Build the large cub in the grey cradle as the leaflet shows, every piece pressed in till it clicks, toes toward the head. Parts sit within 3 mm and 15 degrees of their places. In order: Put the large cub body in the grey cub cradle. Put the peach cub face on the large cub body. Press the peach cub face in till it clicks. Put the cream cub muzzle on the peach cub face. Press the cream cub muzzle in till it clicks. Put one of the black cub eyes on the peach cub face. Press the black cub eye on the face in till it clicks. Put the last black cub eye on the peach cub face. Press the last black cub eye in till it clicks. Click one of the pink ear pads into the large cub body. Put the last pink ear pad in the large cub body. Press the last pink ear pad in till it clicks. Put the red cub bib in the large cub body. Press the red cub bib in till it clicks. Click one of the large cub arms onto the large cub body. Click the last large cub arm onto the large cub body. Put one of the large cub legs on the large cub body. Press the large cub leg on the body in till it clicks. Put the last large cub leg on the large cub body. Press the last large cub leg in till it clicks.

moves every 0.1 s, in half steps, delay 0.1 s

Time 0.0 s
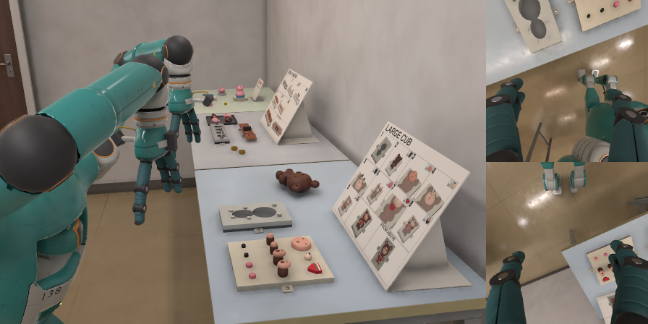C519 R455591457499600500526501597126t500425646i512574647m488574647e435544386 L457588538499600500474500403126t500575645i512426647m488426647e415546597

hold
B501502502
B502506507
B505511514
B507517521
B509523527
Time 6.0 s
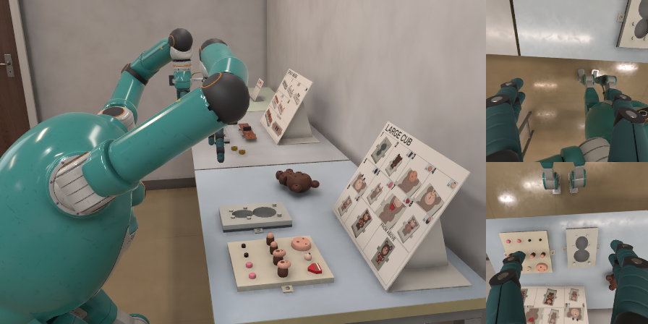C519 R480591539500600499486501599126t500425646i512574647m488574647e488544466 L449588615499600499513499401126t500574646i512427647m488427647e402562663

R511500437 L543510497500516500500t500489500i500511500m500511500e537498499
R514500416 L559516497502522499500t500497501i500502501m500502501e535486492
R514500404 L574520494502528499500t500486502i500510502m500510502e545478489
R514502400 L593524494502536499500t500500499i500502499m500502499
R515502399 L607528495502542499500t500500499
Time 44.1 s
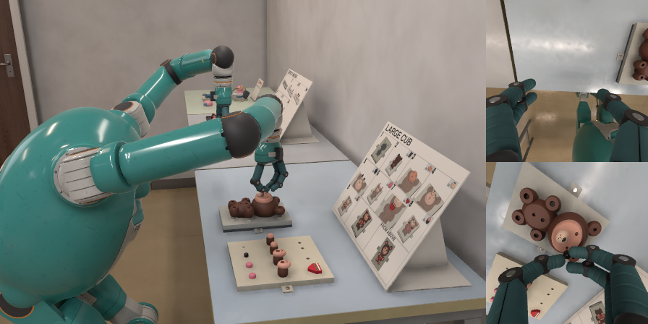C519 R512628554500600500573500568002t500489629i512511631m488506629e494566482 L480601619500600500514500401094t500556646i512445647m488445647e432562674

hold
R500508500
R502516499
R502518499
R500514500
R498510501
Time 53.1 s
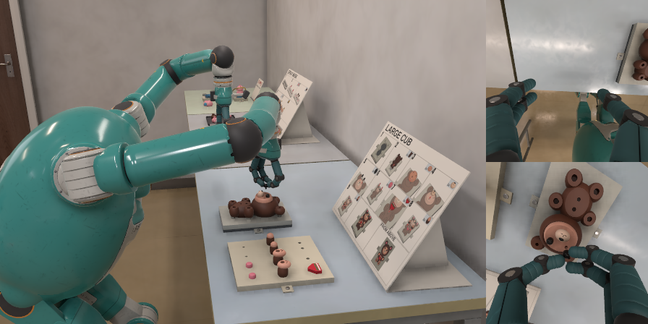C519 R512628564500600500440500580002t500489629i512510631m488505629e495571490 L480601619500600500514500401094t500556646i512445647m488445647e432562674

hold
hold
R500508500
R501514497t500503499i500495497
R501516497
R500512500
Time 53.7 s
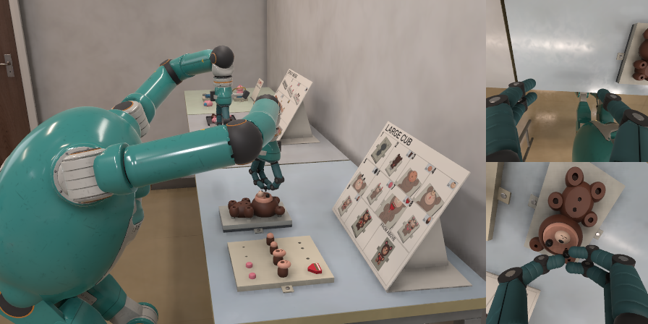C519 R512630563500600500440500580002t500488630i512510631m488505629e495572490 L480601619500600500514500401094t500556646i512445647m488445647e432562674

R500510500e501496502
R500508500
R500504500
hold
hold
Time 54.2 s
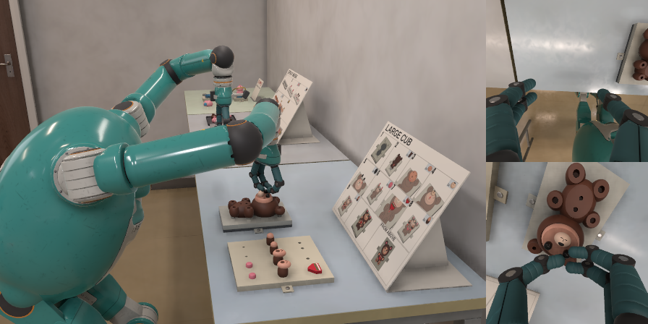C519 R512632563500600500440500580002t500488630i512510631m488505629e495572490 L480601619500600500514500401094t500556646i512445647m488445647e432562674

hold
R500502500t500502499i500497498
Rt500501500i500499500
Rt500498500i500502500m500502500
R498496501t500497500i500503500m500503500
R495486503t500495500i500505500m500505500
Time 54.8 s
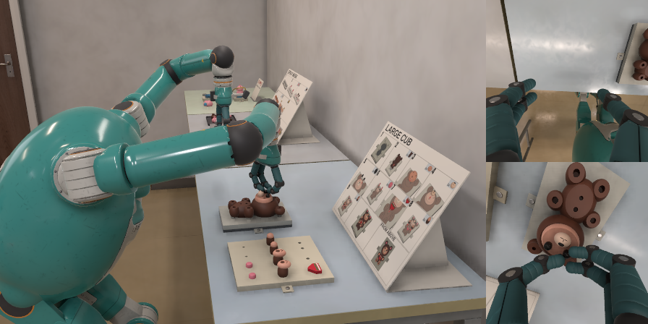C519 R512632563500600500440500580004t500488630i512511631m488506629e495573490 L480601619500600500514500401094t500556646i512445647m488445647e432562674

R490478506t500494500i500506500m500509501
R483488510t500496500m500508501
R480502513m500506501
R488514507i500500499
R498520501m500502500
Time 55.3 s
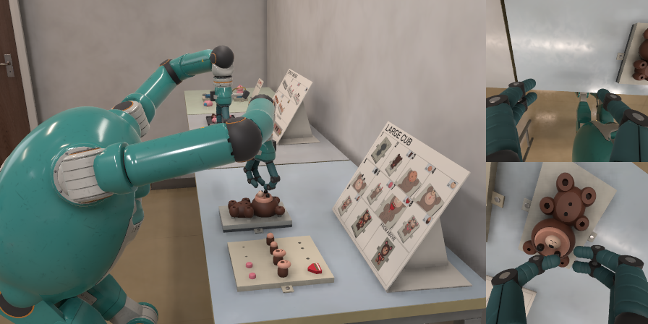C519 R508630565500600500440500580017t500482630i512517631m488515630e495571491 L480601619500600500514500401094t500556646i512445647m488445647e432562674

R501526497
R500530500t500500502
R498528501t500499503
R498526501499500503500t500498505
Rt500497506
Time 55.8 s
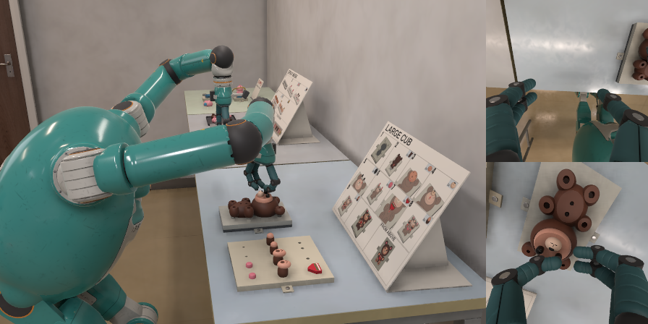C519 R509632565501600500440501580015t500484625i512516630m488517630e495572491 L480601619500600500514500401094t500556646i512445647m488445647e432561674

Rt500497507
R497520502t500493508i500503500m500502500
R496502500t500492509
R496480493t500491510m500502500
R494466464t500491508i500501500
R492462434t500497502e497476434
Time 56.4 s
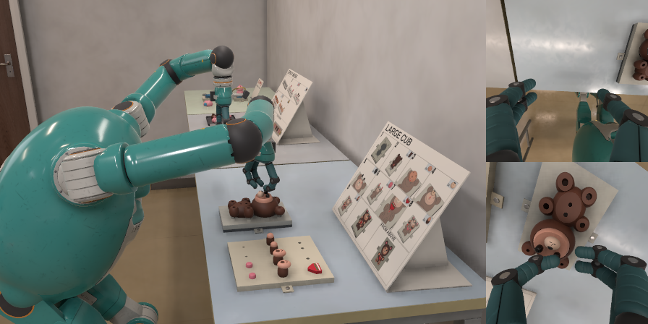C519 R508630565501600500440501580022t500479632i512519630m488518630e495572491 L480601620500600500514500401094t500556646i512445647m488445647e432562674

R490478412500498500500t500502496e494482414
R490496403t500504495e490492403
R489506399e485502399
R489508399e479504400
R487508400500498500500e471500403
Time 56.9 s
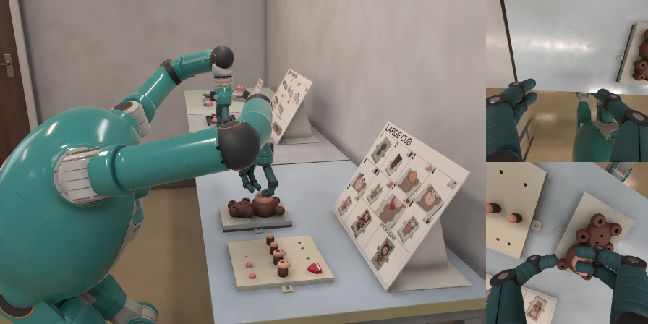C519 R505626542501600500439500579023t500479630i512519631m488519630e492568467 L480601619500600500514500401094t500556646i512445647m488445647e432562674

R487508400
R486508398498498501500t500501500
R487506400
R489508399
R489510401498498501500
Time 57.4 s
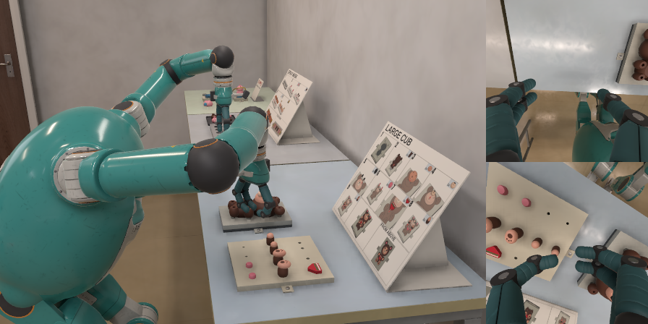C519 R501628511501600501438500578022t500480630i512519631m488519630e478570437 L480601619500600500514500401094t500556646i512445647m488445647e432562674

R488512409
R491518421e443500441
R494532445e460504461
R497542469e480512479
R500550488e496512493
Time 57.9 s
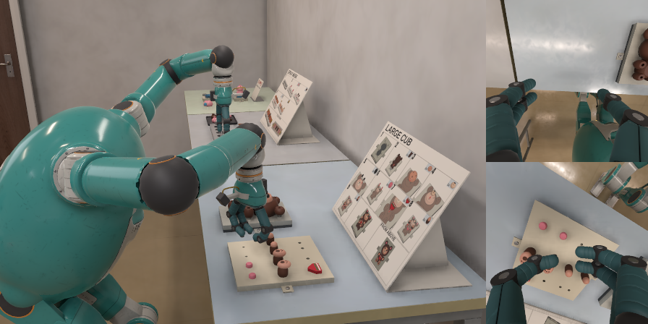C519 R499632492500600500437500578022t500480630i512519630m488519630e467571424 L480601619500600500514500401094t500556646i512445647m488445647e432561674

R500550496e502512499
R500540500e506516501 Le499494498
R500528500
R500514500
R500506500
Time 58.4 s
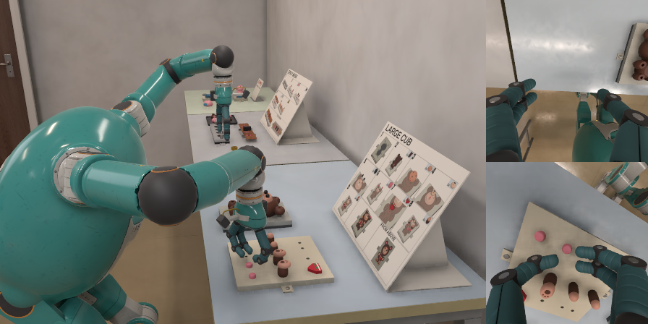C519 R499643490500600500437500578022t500480630i512519631m488519630e467574423 L480601619500600500514500401094t500556646i512445647m488445647e432561674

R501502502
hold
R500500500
hold
hold
R500510500
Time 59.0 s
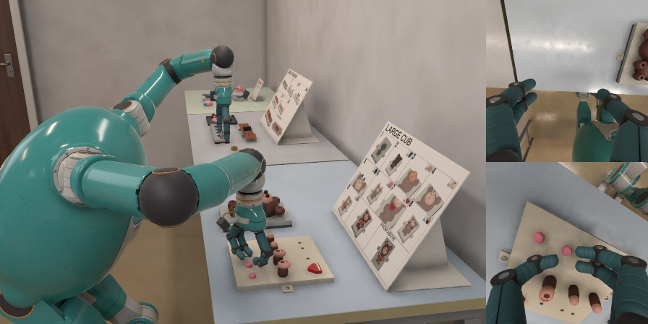C519 R499644490500600500437500578022t500480630i512519631m488519630e467575423 L480601619500600500514500401094t500556646i512445647m488445647e432561674

R500520500t500504500i500496500m500496500
R500518500t500505500i500495500m500495500
R500508500i500495500m500495500
R500504500t500504500i500495500m500495500
Ri500495500m500495500
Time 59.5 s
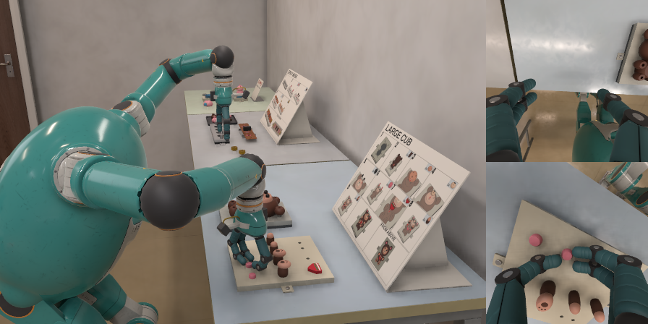C519 R499648490500600500437500578013t500484630i512514631m488514630e467576423 L480601619500600500514500401094t500556646i512445647m488445647e432561674

Rt500503499i500495500m500495500
Rt500498500i500501500m500495500
Rm500495500
Ri500501499m500495500
R500498500t500503499i500497499m500500499
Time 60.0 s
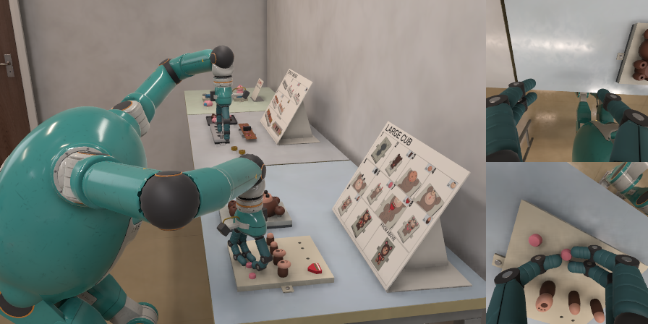C519 R499648490500600500437500578009t500484630i512513631m488507631e467576423 L480601619500600500514500401094t500556646i512445647m488445647e432561674

R500490500t500504498i500496499m500500499
R500478500
R499462498t500503499i500496499
R499448503
R504434518
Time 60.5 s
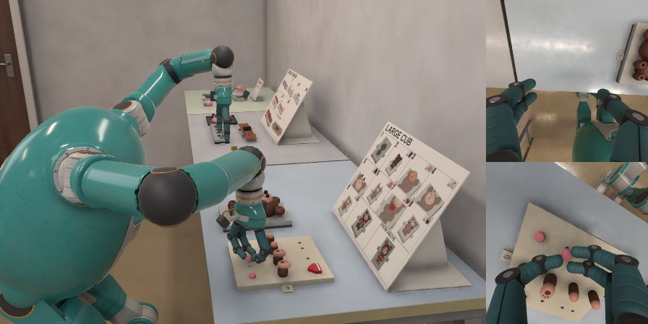C519 R499641490500600500437500578007t500486629i512513631m488506630e466575423 L480601619500600500514500401094t500556646i512445647m488445647e432561674

R509426537
R515446566e548482551
R522474590500502500500e565490571
R524488600500504500500e568494583
R525492602e562496589
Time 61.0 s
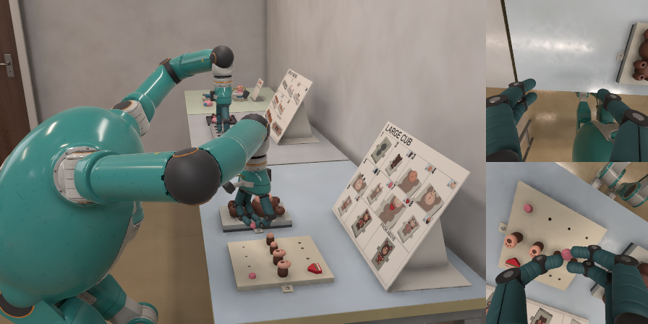C519 R503628509500600500438500579006t500486630i512513631m488506630e479570438 L480601619500600500514500401094t500556646i512445647m488445647e432561674

R524492600500502500500
R524492600500502500500
R524492600502502499500
R524494600502504499500
R524492600t500502499i500495497e524496596
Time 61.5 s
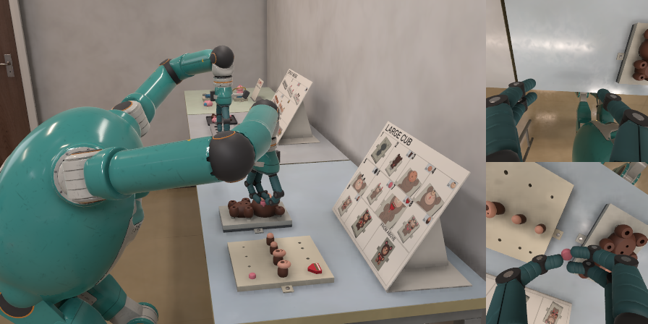C519 R509626534500600500440500580006t500486630i512513631m488506630e490570458 L480601619500600500514500401094t500556646i512445647m488445647e432561674

R524492600502502499500e517492600
R524492600502502499500e511496601
R523494599500502500500e504502601
R521504588500502500500e497504591
R516512572502502499500
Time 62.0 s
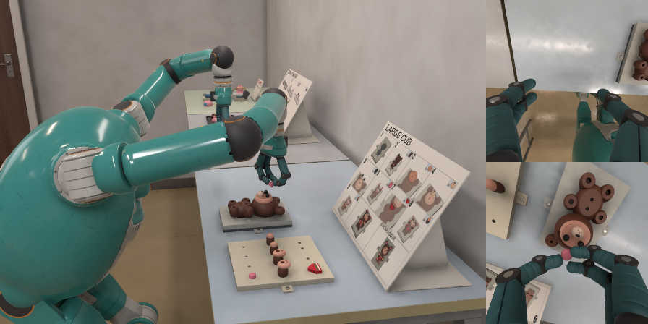C519 R516625561499600499442500581006t500486630i512513631m488506630e495569487 L480601619500600500514500401094t500556646i512445647m488445647e432561674

R512528547
R507542524
R502540508
R501530502
R500516500
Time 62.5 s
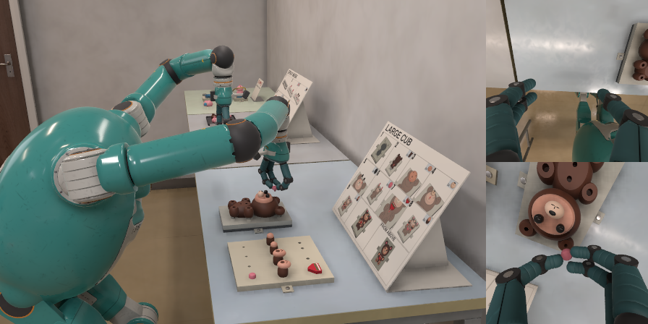C519 R518633570500600500442500582006t500486630i512513631m488506630e494574498 L480601619500600500514500401094t500556646i512445647m488445647e432561674

hold
hold
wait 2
R501508497
R501516497
R502518499
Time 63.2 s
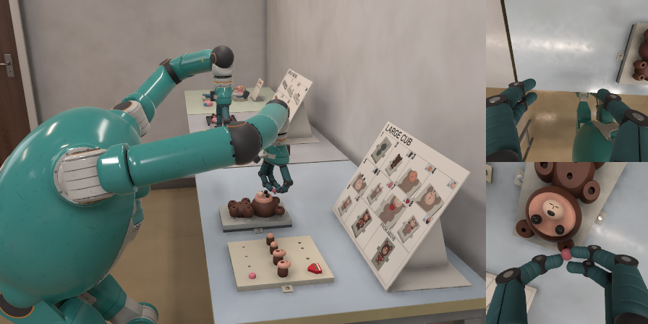C519 R518635569500600500442500582007t500486630i512513631m488506630e495575498 L480601619500600500514500401094t500556646i512445647m488445647e432561674

R500512500
R500510500
R499508498
R500506500
hold
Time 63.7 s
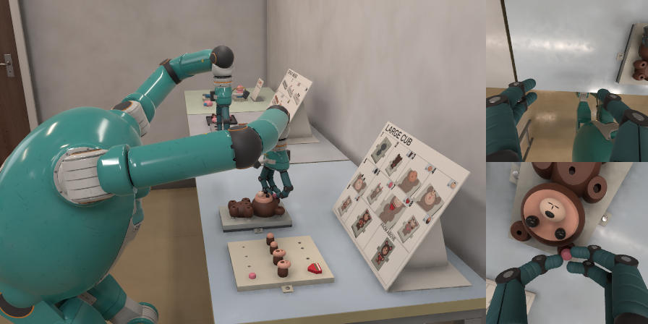C519 R518638569500600500442500582007t500486630i512513631m488506630e495577498 L480601619500600500514500401094t500556646i512445647m488445647e432561674

hold
hold
R500502500t500501500i500498499
Rt500501500i500499500
Rt500498500i500502500m500502500
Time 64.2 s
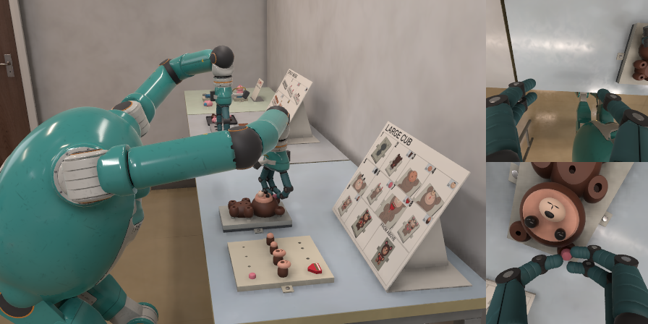C519 R518639569500600500442500582007t500486630i512513631m488506630e495578498 L480601619500600500514500401094t500556646i512445647m488445647e432561674

R500498500t500497500i500503500m500503500
R495488503t500495500i500505500m500505500
R488480507t500494500i500507500m500511501
R481488514t500496500i500504500
R479502515t500499500
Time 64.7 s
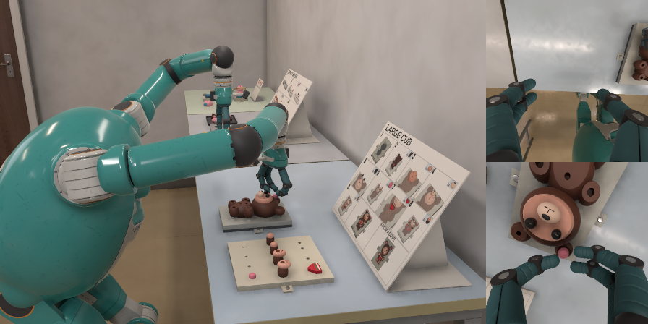C519 R517636570500600500442500582019t500480630i512518631m488514630e495577498 L480601619500600500514500401094t500556646i512445647m488445647e432561674

R487514510
R498520501
R501526497e501504497
R501532497t500499502e502508499
R498530501t500498504
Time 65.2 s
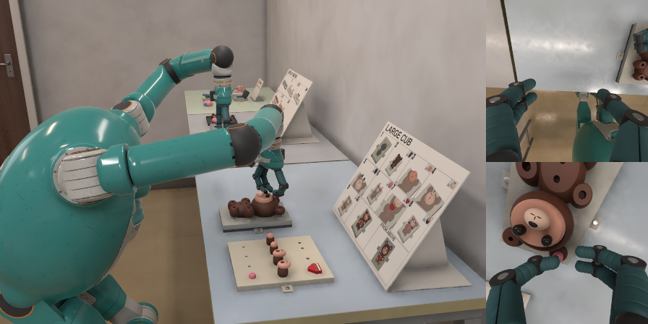C519 R515638571501600500443501582019t500482625i512519631m488519631e495576499 L480601619500600500514500401094t500556646i512445647m488445647e432561674

Rt500497506
Rt500496508
R497524502t500495509
R497520502
R497502502t500494510
R497476499t500494509
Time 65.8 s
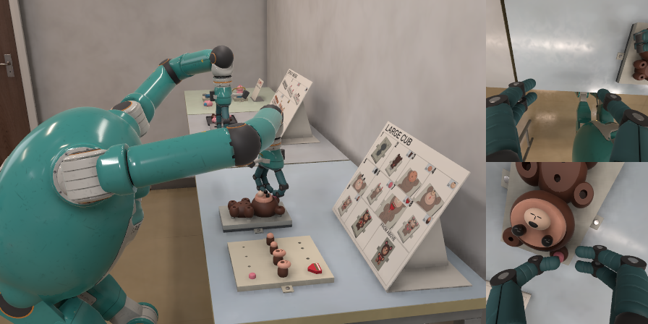C519 R515638571501600500442501582020t500482626i512519631m488519631e495576499 L480601619500600500514500401094t500556646i512445647m488445647e432561674

R498444489499504503500t500494508
R498422473501512502500t500498502
R491442447500522500500t500502497
R488478420500532500500t500504495e503480418
R487500407501536502500e500486401
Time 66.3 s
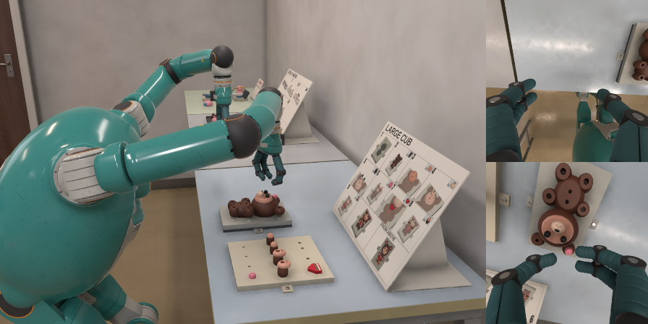C519 R513625561501600500456500590023t500479632i512519631m488519631e494569488 L480601619500600500514500401094t500556646i512445647m488445647e432561674

R486506405501538502500e495490404
R486506405500538500500t500500499
R486506405498538501500t500500499
R487504407498538501500
R487506407499538503500
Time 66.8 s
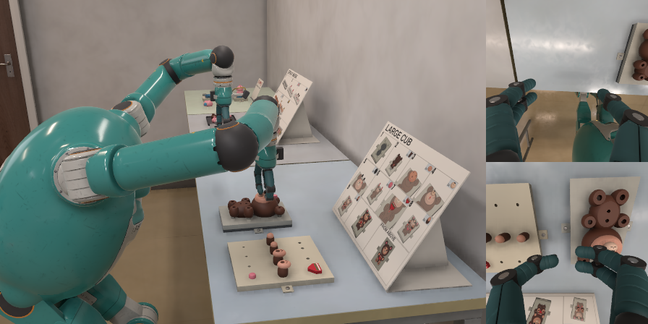C519 R509626535501600500490500600022t500480630i512519631m488519631e491568462 L480601619500600500514500401094t500556646i512445647m488445647e432561674

R487506407501538502500e465494413
R487506407500538500500e458492413
R484504406498538501500e455496420
R486506405498538501500e451498424
R486506405498536501500
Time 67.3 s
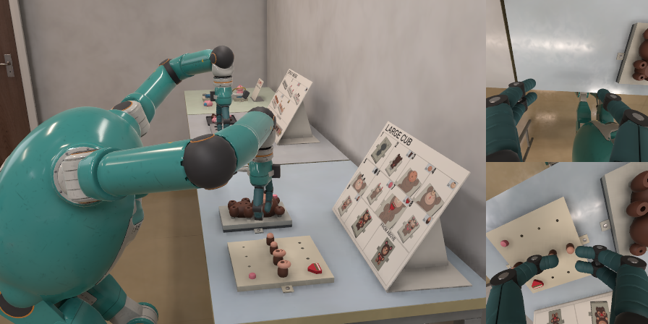C519 R506627512500600500523500597022t500480629i512519631m488519631e482567443 L480601619500600500514500401094t500556646i512445647m488445647e432561674

R486506405501536502500
R487506407501538502500
R488504409500538500500
R488508416498534501500
R488512427498528501500
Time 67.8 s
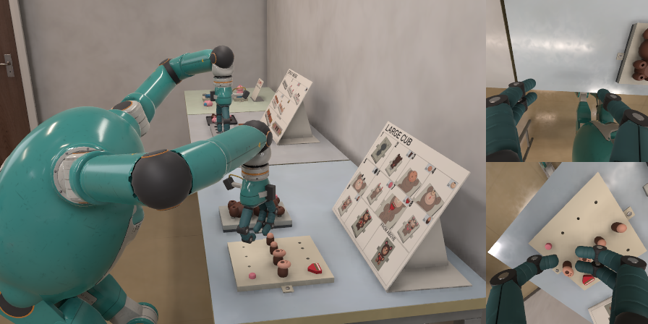C519 R502629487500600501555499584022t500480629i512519631m488519631e465567423 L480601619500600500514500401094t500556646i512445647m488445647e432561674

R493526450498520501500
R497542472500512500500
R499552487
R500552496
R500542500e508504505
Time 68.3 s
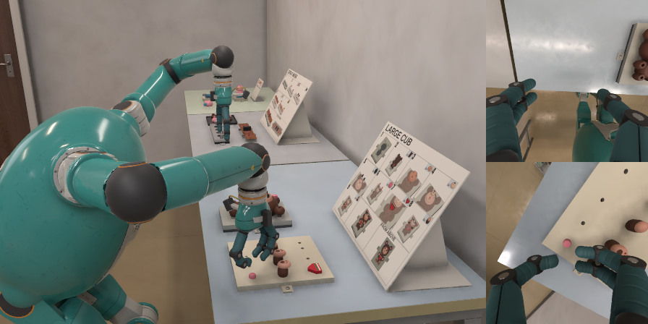C519 R500639477500600501565500576022t500480629i512519631m488519631e456570417 L480601619500600500514500401094t500556646i512445647m488445647e432561674

R501530502
R501516502
hold
hold
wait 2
R500506500
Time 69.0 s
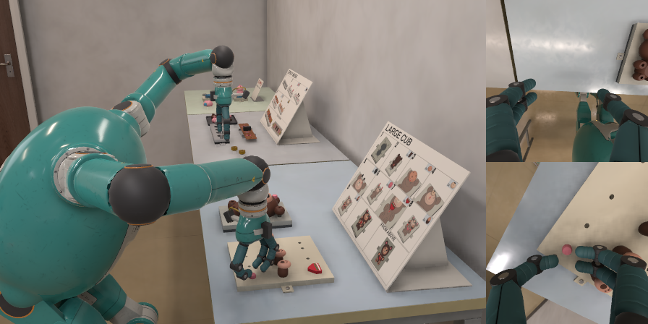C519 R500644477500600500565500576022t500480629i512519631m488519631e457571417 L480601619500600500514500401094t500556646i512445647m488445647e432561674

R498514501
R498516501
R498514501t500504500i500495500m500496500
R500508500t500505500m500495500
R500504500i500494500m500495500
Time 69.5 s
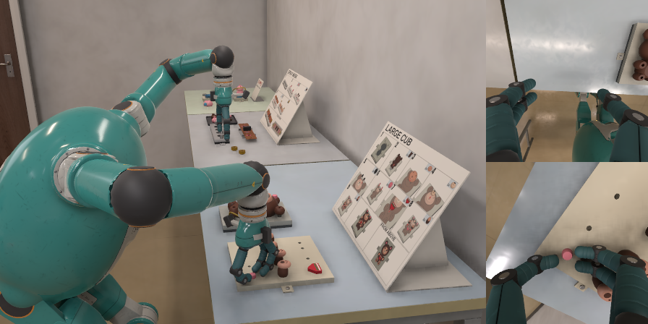C519 R500647477500600500565500576018t500482629i512517631m488517631e458572417 L480601619500600500514500401094t500556646i512445647m488445647e432561674

Rt500503500i500494499m500495500
R500502500t500503500i500494499m500495500
Rt500503500i500499500m500495500
R500500500498502501500t500498500m500495500
Rm500495500
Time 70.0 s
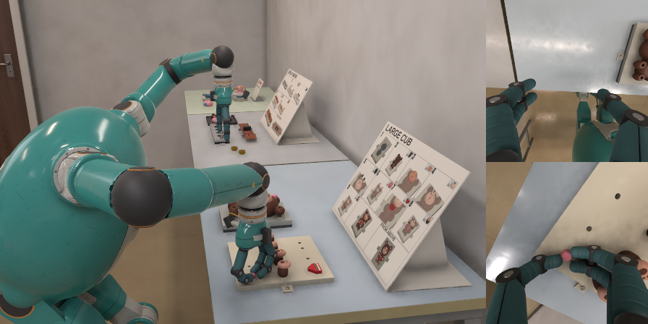C519 R500648477500600500565500576008t500486630i512513631m488510631e458572417 L480601619500600500514500401094t500556646i512445647m488445647e432561674

R502502499500500500500t500500499i500499499m500500499
Rt500504499i500497499m500499499
Ri500497499
Rt500503499
hold
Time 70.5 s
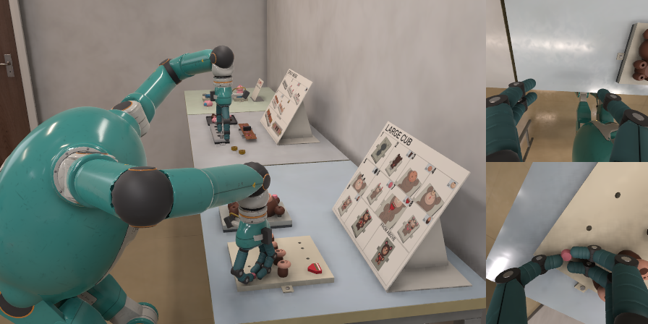C519 R500648477500600500566500576007t500486629i512513631m488507630e458572417 L480601619500600500514500401094t500556646i512445647m488445647e432561674

R500500500
R500490500
R500480500
R500466500
R499452503i500496498
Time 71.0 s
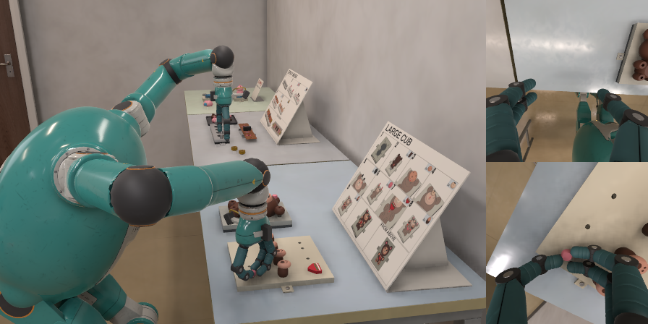C519 R500644477500600500566500575007t500486629i512513631m488507630e457571417 L480601619500600500514500401094t500556646i512445647m488445647e432561674

R503436512
R505428527
R513444555500502500500
R523468580500504500500e565490552
R527484594e573488565
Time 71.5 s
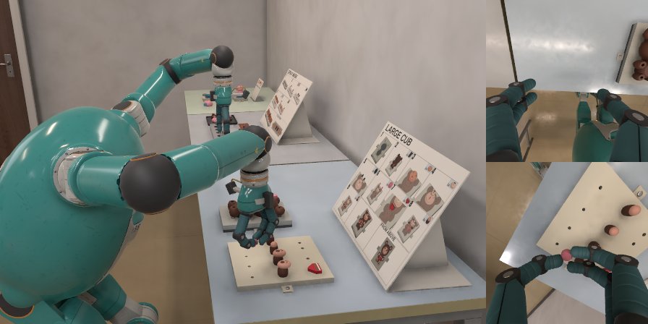C519 R502629486500600500566500575007t500486629i512513631m488507630e461568420 L480601619500600500514500401094t500556646i512445647m488445647e432561674

R527490596500504500500
R527492596
R527492596502504499500
R527492596
R525492595500502500500
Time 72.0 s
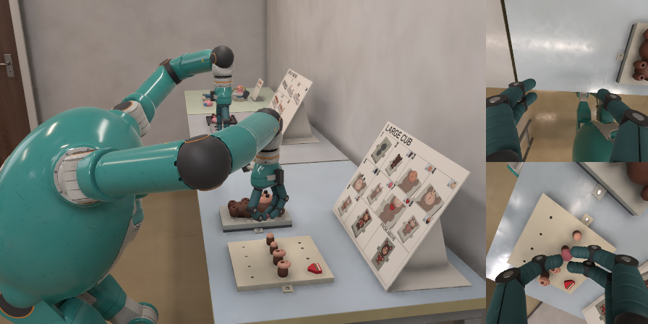C519 R511627514500600500569500572007t500486629i512513631m488507630e483566445 L480601619500600500514500401094t500556646i512445647m488445647e432561674

R525492595500504500500e541492590
R527492596
R527492594502502499500
R526494592502504499500
R522502581
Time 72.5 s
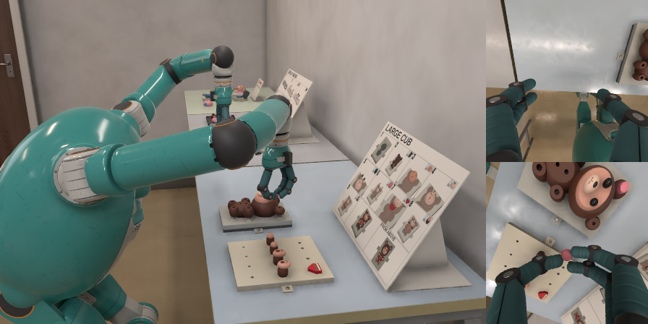C519 R517625538500600500571500571007t500486629i512513631m488507630e491566465 L480601619500600500514500401094t500556646i512445647m488445647e432561674

R517516562
R511532538
R507542519e505514520
R502538508
R501526502500502500500
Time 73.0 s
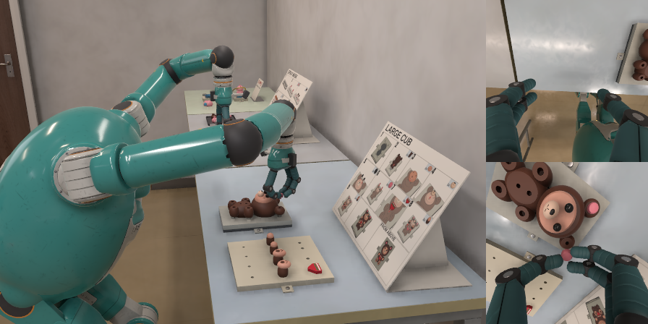C519 R521632550500600500571500570007t500486629i512513631m488507630e495570480 L480601619500600500514500401094t500556646i512445647m488445647e432561674

R499516498
R500506500502500499500
hold
hold
hold
R500508500
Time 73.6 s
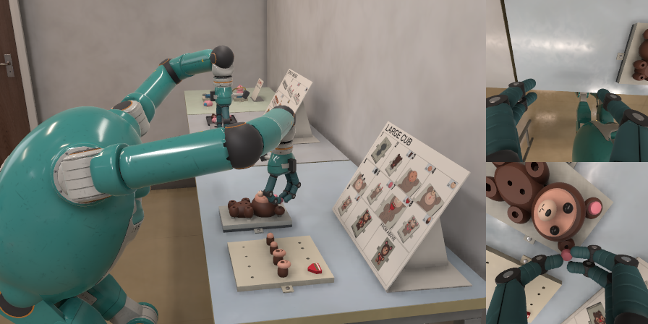C519 R521634550500600500572499570007t500486629i512513631m488507630e495571479 L480601619500600500514500401094t500556646i512445647m488445647e432561674

R498516501
R498516501
R500512500
R500510500
R498510501
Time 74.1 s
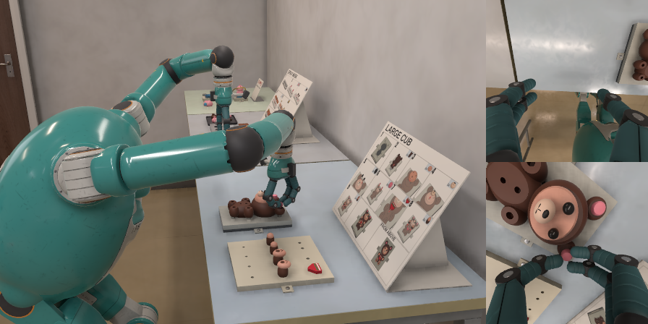C519 R521638550500600500572499570007t500486629i512513631m488507630e495573479 L480601619500600500514500401094t500556646i512445647m488445647e432561674

hold
hold
hold
R500502500t500501500i500498499
Rt500500501i500499500
Rt500498500i500502500m500502500
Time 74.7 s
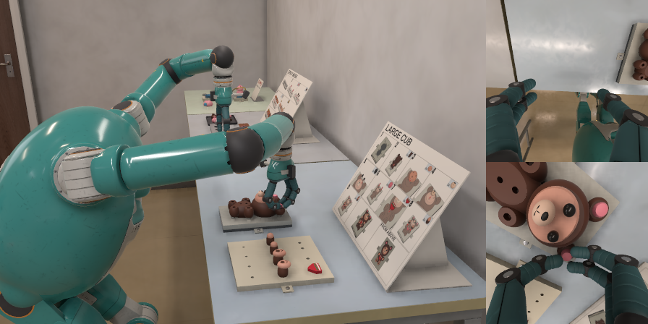C519 R520639550500600500572499570007t500486629i512513631m488507630e495573479 L480601619500600500514500401094t500556646i512445647m488445647e432561674

R500496500t500497500i500503500m500503500
R503486505t500496499i500505500m500505500
R507478512t500494500i500506500m500510501
R510488520t500496500i500504500
R512502523t500498500m500507500
